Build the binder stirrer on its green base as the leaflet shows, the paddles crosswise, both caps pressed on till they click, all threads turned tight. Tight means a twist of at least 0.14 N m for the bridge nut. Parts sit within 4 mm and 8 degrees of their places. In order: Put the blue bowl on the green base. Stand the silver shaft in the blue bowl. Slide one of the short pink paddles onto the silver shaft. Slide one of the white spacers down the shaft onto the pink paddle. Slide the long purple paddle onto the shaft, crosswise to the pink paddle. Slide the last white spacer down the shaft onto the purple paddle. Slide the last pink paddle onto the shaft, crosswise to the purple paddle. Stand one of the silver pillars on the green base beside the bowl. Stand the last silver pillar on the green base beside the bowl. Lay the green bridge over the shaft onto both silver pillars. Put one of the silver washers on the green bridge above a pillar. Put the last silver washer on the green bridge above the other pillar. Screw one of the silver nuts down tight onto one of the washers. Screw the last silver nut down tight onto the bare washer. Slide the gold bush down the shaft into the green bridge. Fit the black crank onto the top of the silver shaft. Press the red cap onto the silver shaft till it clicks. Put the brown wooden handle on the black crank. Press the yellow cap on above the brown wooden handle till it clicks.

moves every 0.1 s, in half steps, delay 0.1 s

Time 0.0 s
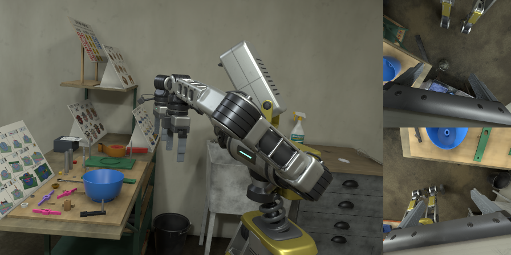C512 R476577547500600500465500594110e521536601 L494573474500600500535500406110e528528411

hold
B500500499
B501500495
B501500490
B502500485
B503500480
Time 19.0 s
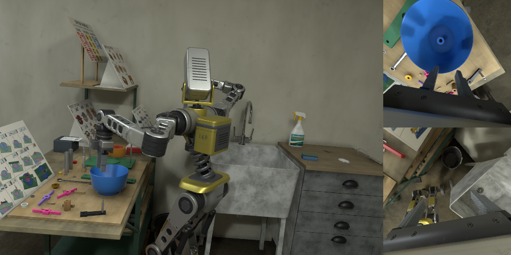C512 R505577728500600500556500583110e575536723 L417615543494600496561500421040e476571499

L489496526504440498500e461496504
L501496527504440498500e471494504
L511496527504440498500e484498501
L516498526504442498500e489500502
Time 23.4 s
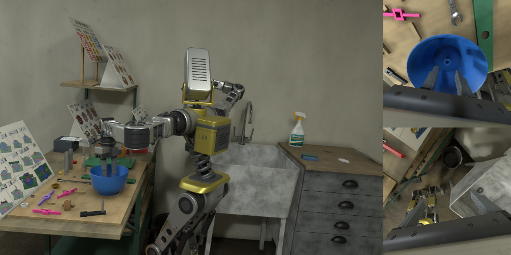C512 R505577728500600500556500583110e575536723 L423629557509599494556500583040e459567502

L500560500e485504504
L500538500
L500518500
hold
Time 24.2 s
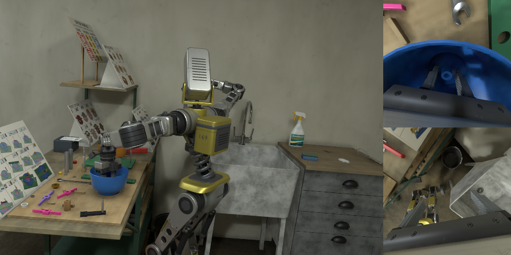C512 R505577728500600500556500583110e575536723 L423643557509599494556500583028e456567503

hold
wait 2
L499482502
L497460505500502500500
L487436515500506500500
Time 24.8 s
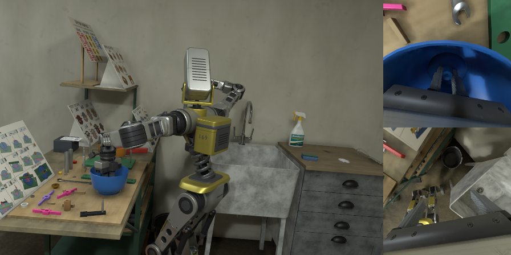C512 R505577728500600500556500583110e575536723 L423642557509599494556500583022e456567503

L477422530500510500500
L463420550500516500500
L453428565500522500500
L450440580500528500500
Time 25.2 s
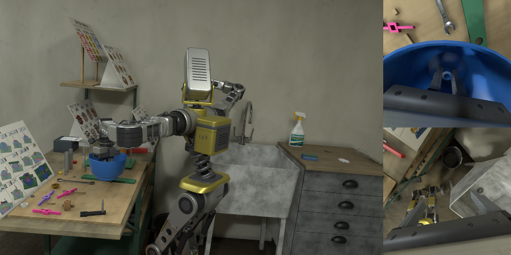C512 R505577728500600500556500583110e575536723 L418626564508600494562500578022e450568505

L449452589500530500500
L451464595500530500500
L455474600500532500500
Re500500500 L460484604502534501500e418490591
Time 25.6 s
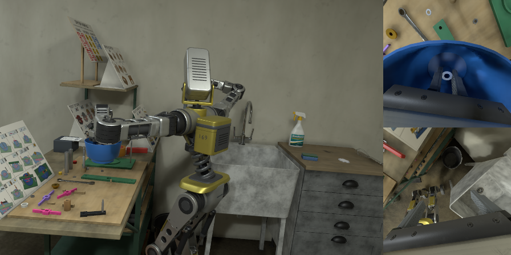C512 R505577728500600500556500583110e575536723 L407615582507599492577500563022e428568519

L465492607502534501500
L473500610501534503500
L479508612500534500500
L486516612500534500500
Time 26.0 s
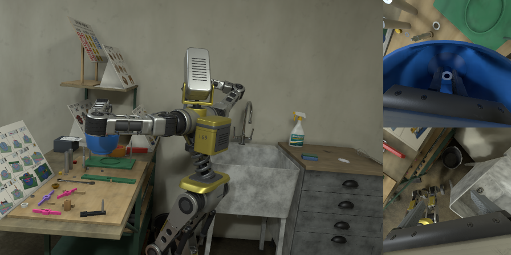C512 R505577728500600500556500583110e575536723 L400613606504599491591500542022e412567540

L493526609502532501500
L498538605502530501500
L501548600502530501500
L505558584502524501500
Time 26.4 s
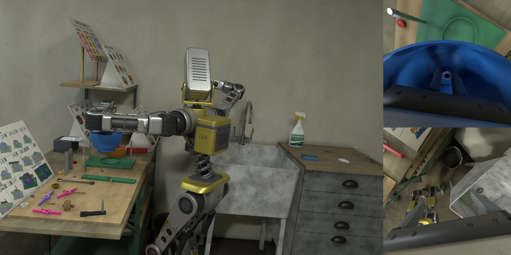C512 R505577728500600500556500583110e575536723 L399618629502599489598500519022e405569563

L507564563502518501500
L504558537502510501500
L501544516502504501500
L501524503
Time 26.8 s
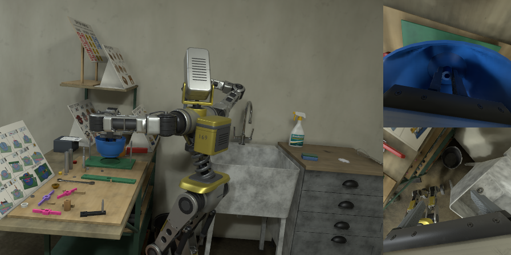C512 R505577728500600500556500583110e575536723 L400631644500599490600500504022e404574577

hold
L498500499
hold
hold
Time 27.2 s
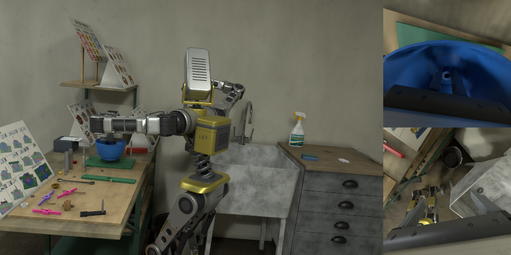C512 R505577728500600500556500583110e575536723 L400634644500600490600500504022e404576578

hold
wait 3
L500512500
L502522501
L502518501e500500500
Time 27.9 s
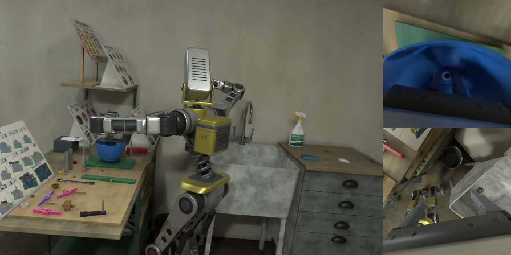C512 R505577728500600500556500583110e575536723 L400636644500599490600500504022e404576577

hold
hold
hold
L500504500
L499510502
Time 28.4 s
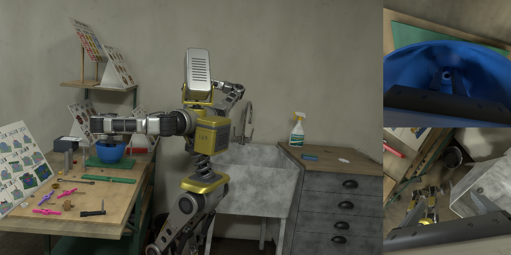C512 R505577728500600500556500583110e575536723 L400637644500600490600500504022e404576578

L499514502
L500512500
hold
hold
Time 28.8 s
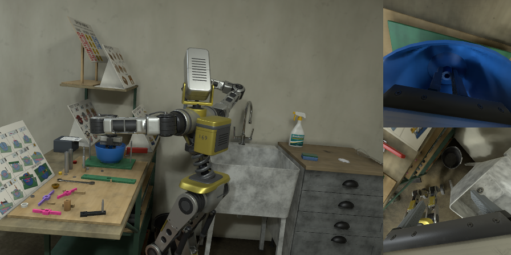C512 R505577728500600500556500583110e575536723 L400639644500599490600500504022e404577578

L501504498500502500512
hold
L500504500500500500500
hold
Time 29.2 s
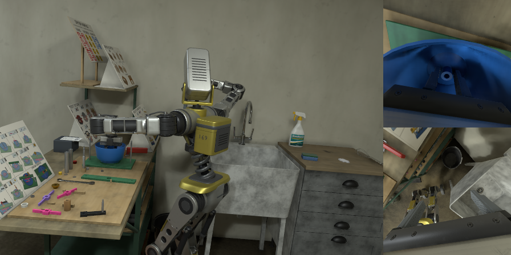C512 R505577728500600500556500583110e575536723 L400640644500599490600500503034e404577578

hold
hold
L500480500
L498458499
L495430494
